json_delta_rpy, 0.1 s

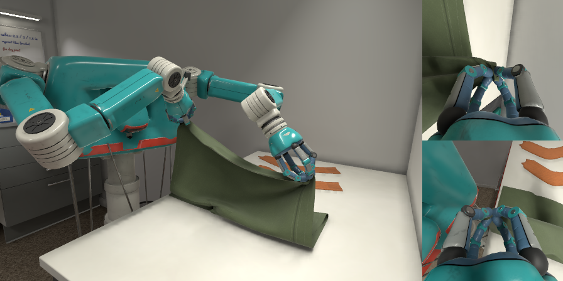R 227 134 1066, -50 60 -62, 75 -4 -66, 3, tips 0 -9 120, 8 0 120, 0 7 119, -11 0 119. L 611 236 962, 61 19 -77, 30 84 45, 6, tips 0 11 120, 8 0 118, 0 -9 119, -8 0 119. Base. Camera 937 -323 1177, -76 61 -21, 62 78 2

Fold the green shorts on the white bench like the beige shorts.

{"right": {"position": {"x": 0.3, "y": -0.6, "z": 0.3}, "grip": 0.00}, "left": {"position": {"x": 0.3, "y": -1.4, "z": 0.2}, "rotation": {"roll": 0.0, "pitch": -0.2, "yaw": -0.2}, "grip": 0.00}, "base": {"forward": 0.0, "left": -0.4, "turn_left": 0.4}}
